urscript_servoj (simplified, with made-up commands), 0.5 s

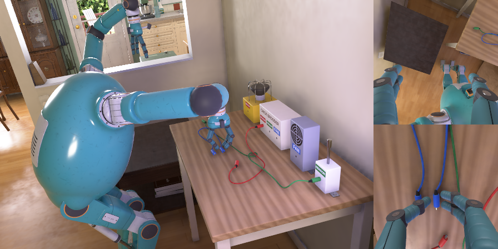R joints 109 92 -86 125 93 -72 71, 432 -280 26, 1 3 -100, 97 -24 0, 19, tips 0 -18 145, 12 17 146, -12 18 146. L joints 165 91 -89 113 -47 112 -27, 357 256 356, 0 0 -100, 0 -100 0, 126, tips 0 75 145, 12 -74 147, -12 -74 147. Torso joints 348. Base. Camera -169 -1236 665, 39 82 -42, 86 -49 -13
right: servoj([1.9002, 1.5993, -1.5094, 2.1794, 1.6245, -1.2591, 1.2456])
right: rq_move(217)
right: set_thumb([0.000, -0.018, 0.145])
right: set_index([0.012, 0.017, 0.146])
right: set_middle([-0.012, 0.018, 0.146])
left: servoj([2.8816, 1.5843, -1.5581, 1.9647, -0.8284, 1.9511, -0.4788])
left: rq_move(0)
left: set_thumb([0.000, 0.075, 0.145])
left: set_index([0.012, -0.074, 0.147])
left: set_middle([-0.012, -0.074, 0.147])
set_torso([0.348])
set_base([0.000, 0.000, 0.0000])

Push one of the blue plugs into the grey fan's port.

right: servoj([1.9194, 1.5816, -1.5442, 2.1730, 1.6086, -1.2623, 1.2579])
right: rq_move(231)
right: set_thumb([0.000, -0.014, 0.146])
right: set_index([0.012, 0.012, 0.147])
right: set_middle([-0.012, 0.013, 0.147])
left: servoj([2.8827, 1.5838, -1.5576, 1.9630, -0.8282, 1.9526, -0.4791])
